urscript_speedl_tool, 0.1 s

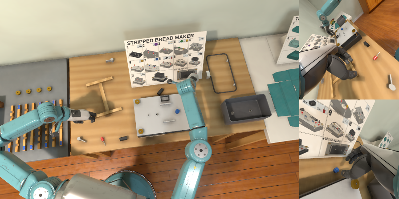R 211 1096 447, 0 100 -1, 62 1 79, 34, tips 15 22 124, 24 71 125, 6 71 125. L -316 1052 241, 0 100 0, -97 0 -25, 35, tips 15 -22 124, 24 -72 125, 6 -72 125. Base. Camera 1195, 0 95 32, 100 0 0

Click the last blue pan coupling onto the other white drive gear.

speedl(in_tool([-0.001, 0.001, 0.086, 0.00, 0.00, 0.00]), a=5) # right
rq_move(166) # right
set_thumb([0.000, 0.000, 0.000]) # right
set_index([0.000, 0.000, 0.000]) # right
set_middle([0.000, 0.000, 0.000]) # right
speedl(in_tool([0.000, 0.000, 0.000, 0.00, 0.00, 0.00]), a=5) # left
rq_move(163) # left
set_thumb([0.000, 0.000, 0.000]) # left
set_index([0.000, 0.000, 0.000]) # left
set_middle([0.000, 0.000, 0.000]) # left
set_base([0.000, 0.000, 0.00])
